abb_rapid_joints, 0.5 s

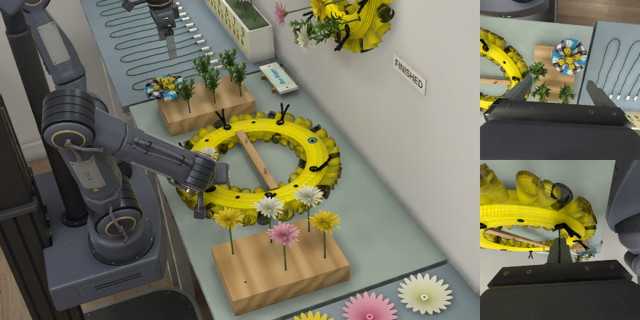R joints -4 -6 -17 140 39 44 -114, 301 -133 89, 25 69 -68, -94 35 1, 2. L joints 2 -8 5 99 -19 90 2, 325 301 235, 0 0 -100, 0 100 0, 110. Torso joints 455. Base. Camera 59 -1426 1136, 19 77 -61, 94 -31 -10
T_ROB_R: MoveAbsJ [-3.8,-5.6,-17.5,139.7,39.3,43.8,-114.2], vmax, fine, tool0;
T_ROB_R: g_MoveTo 1.6;
T_ROB_L: MoveAbsJ [2.4,-8.0,4.6,99.3,-19.4,89.6,2.4], vmax, fine, tool0;
T_ROB_L: g_MoveTo 110.0;
Set_torso [454.7];
Set_base [0.0,0.0,0.0];

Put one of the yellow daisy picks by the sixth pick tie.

T_ROB_R: MoveAbsJ [-3.8,-5.7,-17.4,139.8,39.3,43.7,-114.2], vmax, fine, tool0;
T_ROB_R: g_MoveTo 27.9;
